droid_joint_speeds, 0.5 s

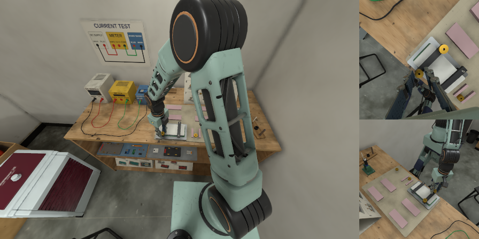R joints -28 31 10 115 -10 34 -13, 387 261 75, 1 0 -100, 85 -53 1, 33. Torso joints 359. Base. Camera -4 138 690, 63 3 -78, 4 -100 0

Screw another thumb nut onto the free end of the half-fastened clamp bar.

[0.40, 0.07, 0.50, 0.00, -0.47, 0.08, -1.63, 0.76, 0.000, 0.000, 0.000, 0.000]
